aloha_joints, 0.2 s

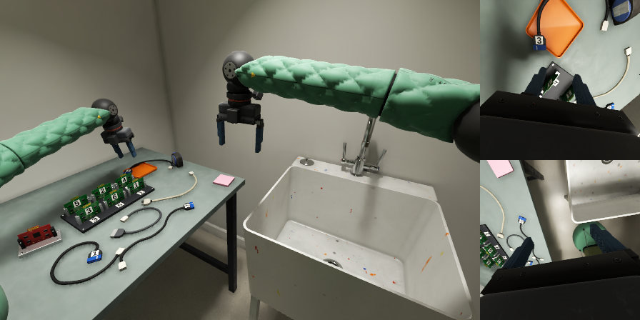R joints 105 -5 -86 77 -76 95 -97, 695 335 300, 0 0 -100, 0 -100 0, 110. L joints 62 81 -51 73 -93 88 12, 710 896 138, 19 -5 -98, 36 -92 12, 52. Torso joints 568. Head 27 26. Camera 143 52 557, 80 41 -45, 45 -89 0
[1.075, 1.413, -0.896, 1.266, -1.622, 1.530, 0.204, 0.47, 1.835, -0.080, -1.509, 1.346, -1.327, 1.662, -1.694, 1.00, 0.568, 0.472, 0.453]

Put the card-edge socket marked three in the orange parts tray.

[1.179, 1.294, -0.919, 1.045, -1.775, 1.677, 0.242, 0.47, 1.835, -0.079, -1.509, 1.347, -1.327, 1.661, -1.694, 1.00, 0.568, 0.473, 0.453]
